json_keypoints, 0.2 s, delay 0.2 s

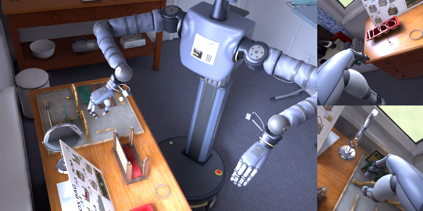R 568 -222 180, 4 -1 -100, 86 -50 4, 22, tips 15 28 124, 23 65 126, 6 65 125, -10 40 66, -21 39 60. L 461 419 223, 0 0 -100, -99 17 0, 96, tips 15 12 123, 21 -106 124, 4 -106 125, -13 -107 122, -28 -104 102. Base. Camera 1311 552 1202, -63 -40 -67, -60 79 9
{"right": {"points": [563.3, -220.8, 300.2, 549.8, -211.3, 179.5, 585.9, -232.3, 181.1], "thumb": [15.4, 28.3, 124.4], "index": [23.5, 64.9, 125.8], "middle": [6.0, 65.3, 125.1], "ring": [-9.6, 40.2, 65.6], "little": [-21.3, 38.9, 59.8]}, "left": {"points": [460.3, 419.4, 343.1, 403.5, 429.3, 222.9, 517.8, 409.5, 223.3], "thumb": [15.1, 12.0, 123.1], "index": [21.1, -105.7, 124.2], "middle": [4.0, -106.2, 125.3], "ring": [-12.5, -106.9, 121.5], "little": [-28.1, -104.4, 102.2]}, "base": [0.0, 0.0, 0.000]}

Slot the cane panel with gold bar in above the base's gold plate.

{"right": {"points": [594.4, -315.6, 292.4, 578.7, -305.5, 172.0, 615.1, -326.6, 172.8], "index": [23.4, 65.2, 125.8], "middle": [6.0, 65.4, 125.1], "ring": [-9.6, 40.2, 65.3], "little": [-21.3, 38.9, 59.7]}, "left": {"points": [460.3, 419.0, 343.1, 403.5, 429.0, 223.0, 517.8, 409.3, 223.3]}}
